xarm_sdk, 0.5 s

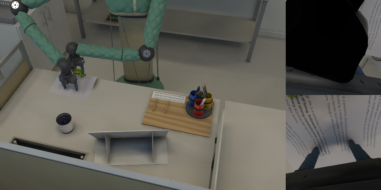R 573 -385 13, 0 0 -100, 17 99 0, 80. L 429 -361 45, -1 0 -100, -17 -99 0, 65. Base. Camera 2026 310 1519, -68 -9 -72, -10 99 -3
right.set_servo_cartesian([573.0, -384.6, 12.9, -180.0, -0.2, 170.4])
right.set_gripper_position(618)
left.set_servo_cartesian([429.2, -361.1, 44.9, -180.0, 0.4, -9.8])
left.set_gripper_position(500)
base.move(0.0, 0.0, 0.0)

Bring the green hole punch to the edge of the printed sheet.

right.set_servo_cartesian([598.2, -389.8, 10.2, -179.7, -0.2, 170.3])
right.set_gripper_position(619)
left.set_servo_cartesian([454.8, -366.2, 42.4, -180.0, 0.3, -9.8])
left.set_gripper_position(424)
base.move(0.1, 0.0, 0.0)
